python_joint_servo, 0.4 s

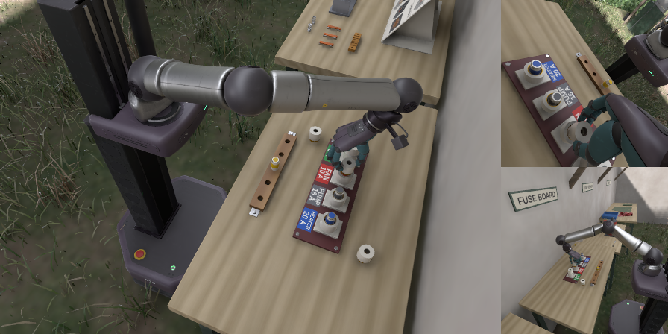R joints 17 67 61 57 -51 107 -171, 602 43 80, 16 7 -99, -91 -38 -17, 29, tips 14 24 124, 24 68 125, 6 69 125, -10 43 56, -22 42 51. Torso joints 655. Base. Camera 583 -614 848, -22 57 -79, 93 37 0
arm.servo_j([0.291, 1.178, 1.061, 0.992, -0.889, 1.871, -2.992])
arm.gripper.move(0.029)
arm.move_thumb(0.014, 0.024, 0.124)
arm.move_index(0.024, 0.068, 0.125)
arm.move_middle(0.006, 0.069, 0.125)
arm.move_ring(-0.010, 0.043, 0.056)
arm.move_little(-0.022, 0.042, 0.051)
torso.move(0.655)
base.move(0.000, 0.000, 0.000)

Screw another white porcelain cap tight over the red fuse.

arm.servo_j([0.291, 1.185, 1.057, 0.986, -0.876, 1.866, -2.957])
arm.gripper.move(0.014)
arm.move_thumb(0.017, 0.041, 0.120)
arm.move_index(0.023, 0.060, 0.123)
arm.move_middle(0.007, 0.061, 0.122)
arm.move_little(-0.021, 0.041, 0.052)
